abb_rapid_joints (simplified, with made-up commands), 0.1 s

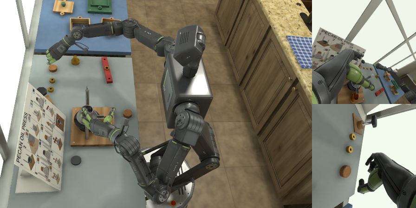R joints 76 53 -83 59 108 -34 -82, 678 -412 89, 54 -30 -79, 48 88 0, 33, tips 15 14 109, 15 80 110, 6 44 74, -10 41 66, -21 39 59. L joints 29 41 11 127 87 -71 75, 421 169 370, 3 -98 -21, -100 -3 2, 96, tips 15 12 123, 21 -106 124, 4 -106 125, -13 -107 122, -28 -104 102. Torso joints 449. Base. Camera 441 1003 1447, -18 -62 -77, -98 11 15
T_ROB_R: MoveAbsJ [75.8,52.8,-83.1,58.7,107.9,-34.4,-82.2], v10, fine, tool0;
T_ROB_R: g_MoveTo 32.8;
T_ROB_R: Set_thumb [15.0,13.9,109.0];
T_ROB_R: Set_index [15.3,79.7,110.0];
T_ROB_R: Set_middle [6.4,43.7,74.1];
T_ROB_R: Set_ring [-9.7,40.6,65.8];
T_ROB_R: Set_little [-21.0,39.2,59.5];
T_ROB_L: MoveAbsJ [29.0,40.9,11.1,127.2,87.1,-71.5,74.7], v10, fine, tool0;
T_ROB_L: g_MoveTo 96.0;
T_ROB_L: Set_thumb [15.1,12.0,123.1];
T_ROB_L: Set_index [21.1,-105.7,124.2];
T_ROB_L: Set_middle [4.0,-106.2,125.3];
T_ROB_L: Set_ring [-12.6,-106.9,121.5];
T_ROB_L: Set_little [-28.2,-104.4,102.2];
Set_torso [448.6];
Set_base [0.0,0.0,0.0];

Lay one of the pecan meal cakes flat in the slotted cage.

T_ROB_R: MoveAbsJ [74.5,52.1,-81.7,56.0,108.5,-32.9,-84.3], v150, fine, tool0;
T_ROB_R: g_MoveTo 32.9;
T_ROB_R: Set_thumb [15.0,13.7,108.9];
T_ROB_R: Set_index [14.9,79.8,110.0];
T_ROB_R: Set_middle [6.4,43.7,73.4];
T_ROB_R: Set_ring [-9.7,40.6,65.9];
T_ROB_R: Set_little [-20.6,38.5,58.6];
T_ROB_L: MoveAbsJ [29.0,40.9,11.2,127.3,87.2,-71.5,74.7], v10, fine, tool0;
T_ROB_L: Set_middle [3.9,-106.2,125.3];
Set_base [-0.1,-0.1,0.0];
